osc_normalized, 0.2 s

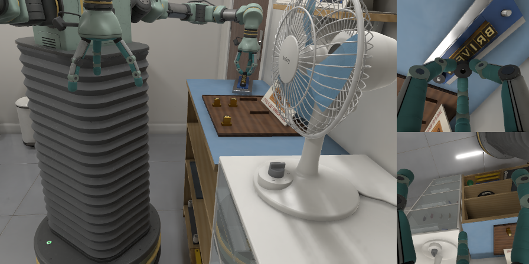R 384 -239 199, 0 0 -100, 0 100 0, 142, tips 0 -82 147, 71 41 147, -71 41 147. L 376 564 81, 0 0 -100, -12 99 0, 22, tips 0 19 146, 16 -9 146, -16 -10 146. Base. Camera 950 -710 391, -49 77 -41, 83 55 5

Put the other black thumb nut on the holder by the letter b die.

[0.000, 0.000, 0.000, 0.000, 0.000, 0.000, -1.00, 0.000, 0.000, 0.000, 0.000, 0.000, 0.000, 0.000, 0.000, 0.000, -0.087, 0.179, -0.002, -0.001, 0.004, 0.580, 0.90, 0.000, 0.000, 0.000, 0.000, 0.000, 0.000, 0.000, 0.000, 0.000, 0.000, 0.000, 0.000]
